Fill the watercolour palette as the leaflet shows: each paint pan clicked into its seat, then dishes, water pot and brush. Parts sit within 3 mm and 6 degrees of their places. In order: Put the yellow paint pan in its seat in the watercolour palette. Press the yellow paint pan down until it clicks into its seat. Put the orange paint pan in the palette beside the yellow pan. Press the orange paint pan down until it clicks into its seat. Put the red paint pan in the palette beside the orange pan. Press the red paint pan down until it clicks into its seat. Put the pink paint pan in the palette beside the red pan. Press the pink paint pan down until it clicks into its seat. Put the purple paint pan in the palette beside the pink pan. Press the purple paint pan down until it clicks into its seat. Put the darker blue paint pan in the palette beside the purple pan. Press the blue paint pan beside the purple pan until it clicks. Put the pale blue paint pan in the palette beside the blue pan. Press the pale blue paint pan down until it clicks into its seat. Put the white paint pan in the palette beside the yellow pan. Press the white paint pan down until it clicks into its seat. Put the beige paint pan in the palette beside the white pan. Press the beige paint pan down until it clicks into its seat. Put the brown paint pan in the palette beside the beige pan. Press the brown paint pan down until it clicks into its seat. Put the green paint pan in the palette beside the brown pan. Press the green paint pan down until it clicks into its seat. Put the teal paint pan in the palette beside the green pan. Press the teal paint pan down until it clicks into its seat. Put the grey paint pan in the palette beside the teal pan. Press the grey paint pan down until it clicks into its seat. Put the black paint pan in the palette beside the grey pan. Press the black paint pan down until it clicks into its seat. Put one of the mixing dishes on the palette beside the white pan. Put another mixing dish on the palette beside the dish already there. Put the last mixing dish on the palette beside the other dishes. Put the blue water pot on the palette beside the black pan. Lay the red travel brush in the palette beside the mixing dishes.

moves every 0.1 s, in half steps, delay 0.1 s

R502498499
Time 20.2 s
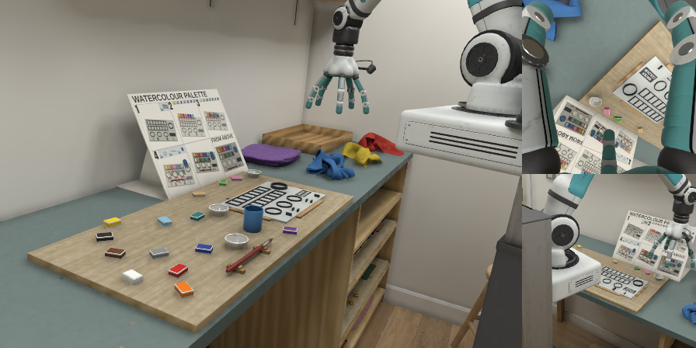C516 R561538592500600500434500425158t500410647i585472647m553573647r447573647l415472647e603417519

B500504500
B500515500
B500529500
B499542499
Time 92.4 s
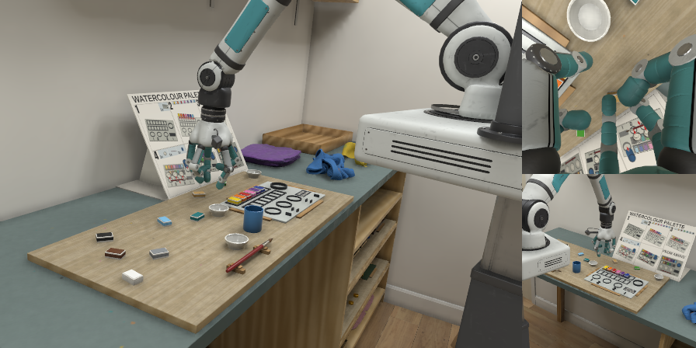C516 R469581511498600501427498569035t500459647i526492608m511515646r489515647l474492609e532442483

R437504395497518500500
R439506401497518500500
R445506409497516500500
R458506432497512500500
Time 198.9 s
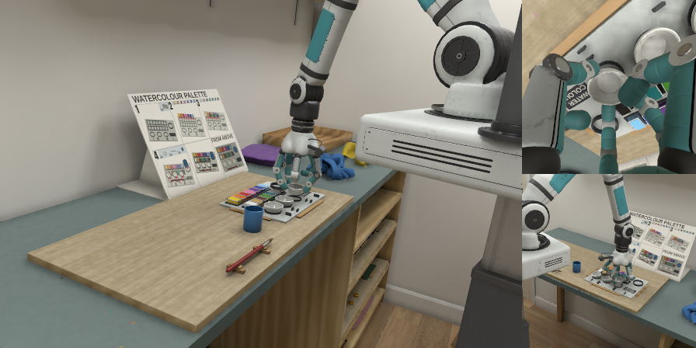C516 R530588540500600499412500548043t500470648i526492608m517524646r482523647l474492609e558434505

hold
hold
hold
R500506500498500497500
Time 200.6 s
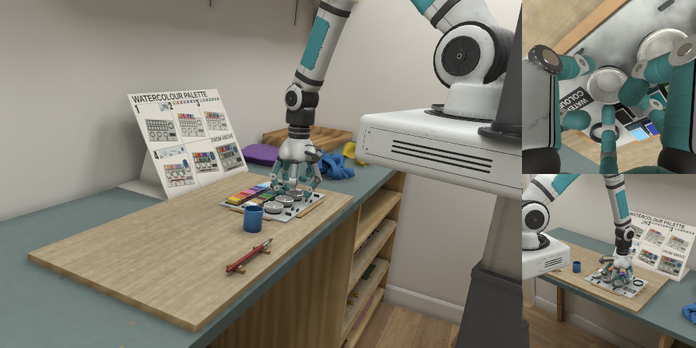C516 R530592539503600498412503548056t500462645i526492608m521528646r479528646l474492609e555437507

Rt500502502m500500501
Rt500503501
Rt500503500
hold
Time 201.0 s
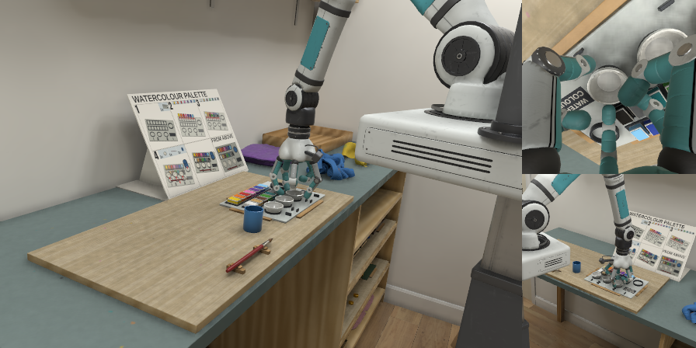C516 R530592539503600498412503548055t500464647i526492608m521529646r479528647l474492609e555437507

hold
R502476496
R497452485
R477450448
R456460408501500502500
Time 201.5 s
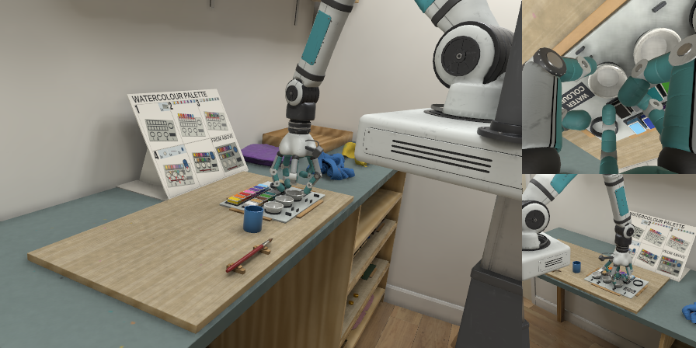C516 R529586537503600499413503548054t500465646i526492608m521528646r479528647l474492609e557431500

R447472388
R445480382500500503500
R443486380
R443488380500498503500
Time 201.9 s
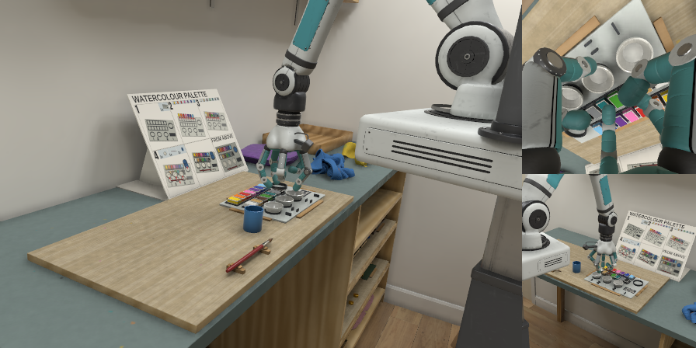C516 R517580513502600500413502548054t500465646i526492608m521528646r479528647l474492609e552426485

R447494383500498503500
R451500390500500503500
R462504416
R476502446
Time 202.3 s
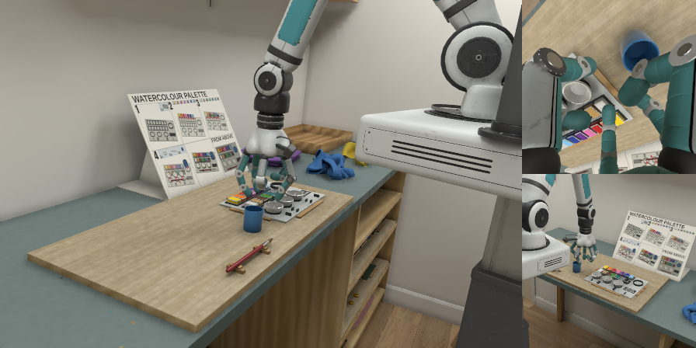C516 R505579489501600501412500548054t500465646i526492608m521528646r479528647l474492609e546425472

R489500474
hold
hold
R503500500500500503500
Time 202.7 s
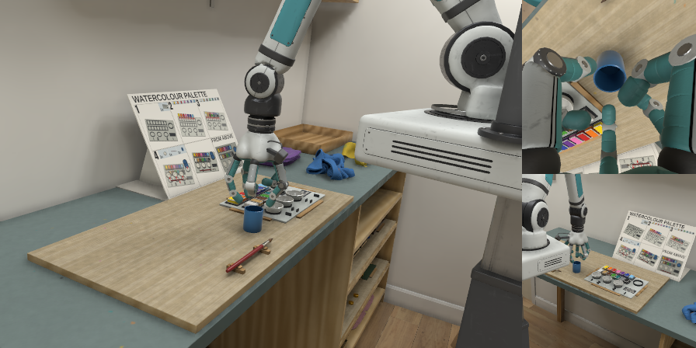C516 R503580484501600500412501548054t500465646i526492608m521528646r479528647l474492609e545425471

hold
hold
R501510502
R501524502
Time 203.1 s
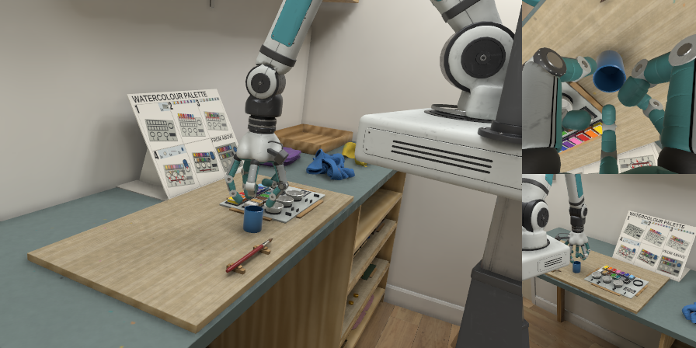C516 R502580484499600500412500548054t500465646i526492608m521528646r479528647l474492609e545426471

R500532500
R500530500500500500500
R503522500
R503514500
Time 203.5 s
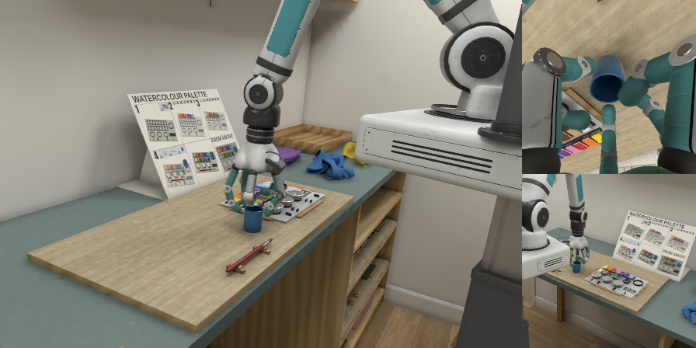C516 R502587484500600500412500548054t500465646i526492608m521528646r479528647l474492609e540430473

R503508500
hold
hold
hold
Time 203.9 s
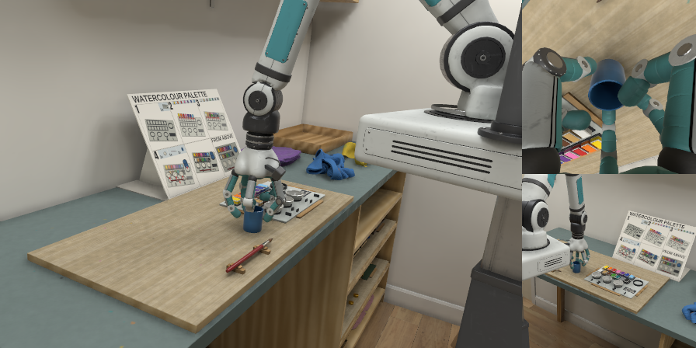C516 R502589484500600500412500548054t500465646i526492608m521528646r479528647l474492609e539431473

Rt500508500m496495501r504495500
hold
Rm496494500r504494500
Rt500503500m497496499r503496500
Rt500502500
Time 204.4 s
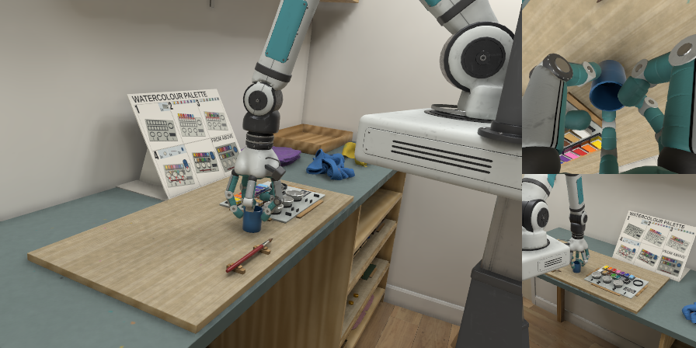C516 R502589484500600500412500548041t500472647i526492608m517523647r483523647l474492609e539431473

Rt500503500m498497499r503496499
Rt500504499m497495498r504495498
Rm495494498r505494497
Rt500505498m494493497r505493496
Rt500506497m494493497r506493496
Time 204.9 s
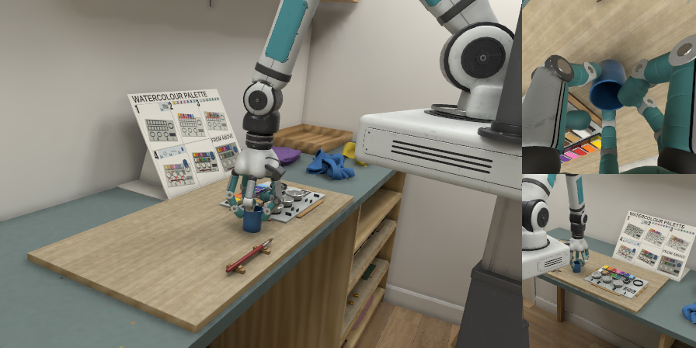C516 R502589484500600500412500548038t500473647i526492608m516522647r484521647l474492609e539431473

Rm493493496
hold
R503494500
R505478506
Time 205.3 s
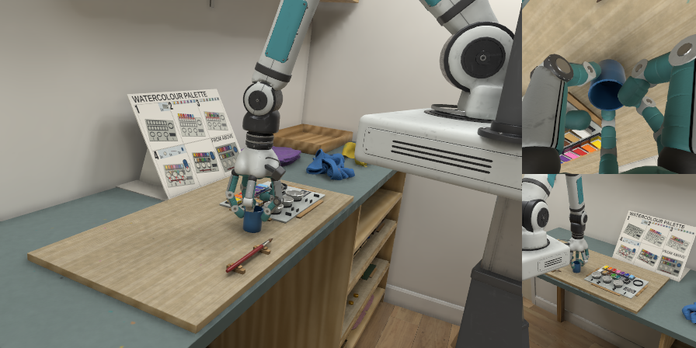C516 R502588484500600500412500548038t500472647i526492608m516521647r484521647l474492609e539431473

R507458517
R513448549
R522446582
R527458606
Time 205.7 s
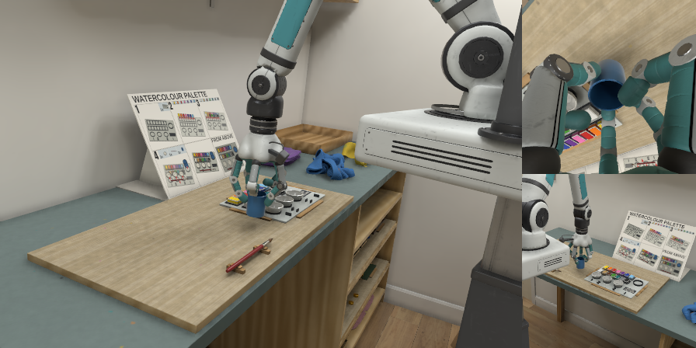C516 R505578494500600500412500548038t500472647i526492608m516521647r484521647l474492609e548425476

R527474616
R529488619
R528496621
R530502621
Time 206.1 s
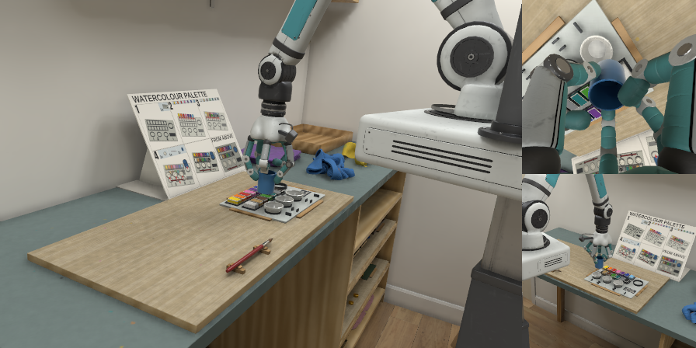C516 R510575519499600499412500548038t500472647i526492608m516521647r484521646l474492609e554426488

R529504622502500499500
R530510621
R529516619
R527522613
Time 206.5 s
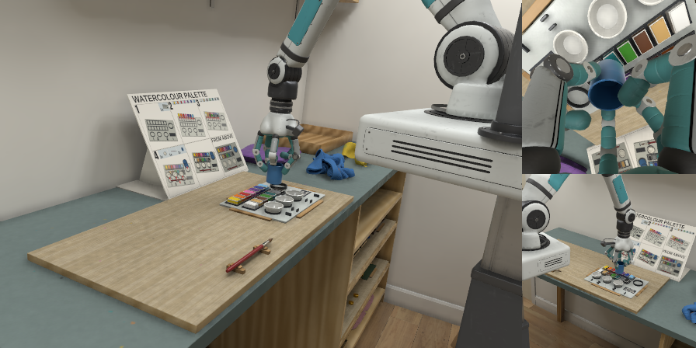C516 R517577546500600499412500548038t500472647i526492608m516521647r484521646l474492609e556432501

R525524603
R519522578
R512518548
R508510521
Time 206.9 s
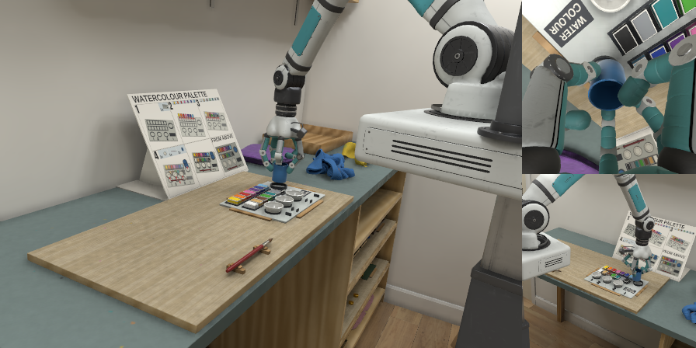C516 R520582563500600499412500548038t500472647i526492608m516521647r484521646l474492609e557440511

hold
hold
hold
hold
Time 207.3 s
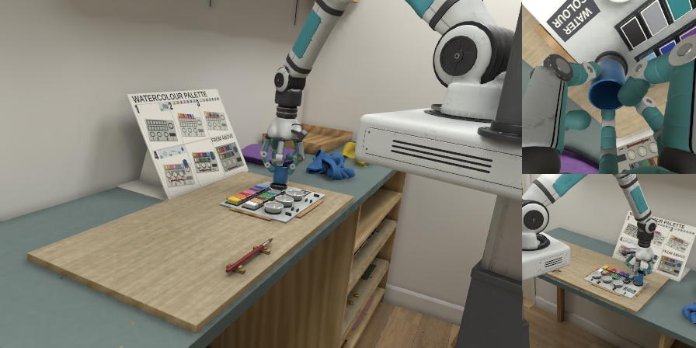C516 R521583564500600500412500548038t500472647i526492608m516521647r484521646l474492609e557440512

hold
R500498497
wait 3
R500506500
R500512500
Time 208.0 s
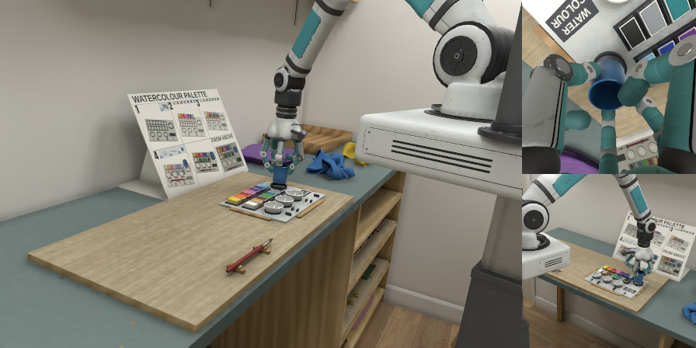C516 R521583564500600500412500548038t500472647i526492608m516521647r484521646l474492609e557440511

R500514500
R500510500
R502508499
R502506499
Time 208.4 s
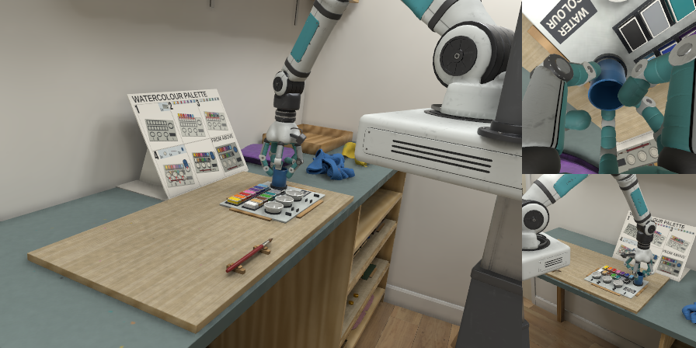C516 R520586564500600500412500548038t500472647i526492608m516521647r484521646l474492609e556443513

hold
R502500499
hold
hold
Rt500490500m504505500r496505499
